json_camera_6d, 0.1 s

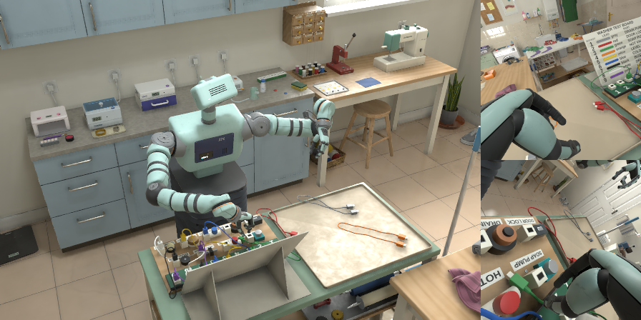R 21 279 1823, 11 88 46, 79 -36 50, 7, tips 13 26 105, 13 54 105, 5 36 62. L 310 -26 1988, -44 85 30, -41 -49 77, 16, tips 13 -19 105, 12 -59 105, 5 -36 62. Base. Camera 1320, -2 -84 -55
{"right": {"position": [0.021, 0.279, 1.823], "rotation": [-0.603, -0.304, 0.738, 0.790, -0.356, 0.499], "gripper": 0.007, "thumb": [0.013, 0.026, 0.105], "index": [0.013, 0.054, 0.105], "middle": [0.005, 0.036, 0.062]}, "left": {"position": [0.310, -0.026, 1.988], "rotation": [-0.799, -0.214, -0.562, -0.410, -0.490, 0.769], "gripper": 0.016, "thumb": [0.013, -0.019, 0.105], "index": [0.012, -0.059, 0.105], "middle": [0.005, -0.036, 0.062]}, "base": [0.000, 0.000, 0.000]}

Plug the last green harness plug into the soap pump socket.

{"right": {"position": [0.021, 0.278, 1.823], "rotation": [-0.603, -0.299, 0.740, 0.790, -0.357, 0.499], "gripper": 0.007, "thumb": [0.013, 0.025, 0.105], "index": [0.013, 0.054, 0.105], "middle": [0.005, 0.036, 0.063]}, "left": {"position": [0.310, -0.026, 1.988], "rotation": [-0.798, -0.215, -0.563, -0.410, -0.491, 0.769], "gripper": 0.016, "thumb": [0.013, -0.019, 0.105], "index": [0.012, -0.059, 0.106], "middle": [0.005, -0.037, 0.062]}, "base": [0.000, 0.000, 0.000]}
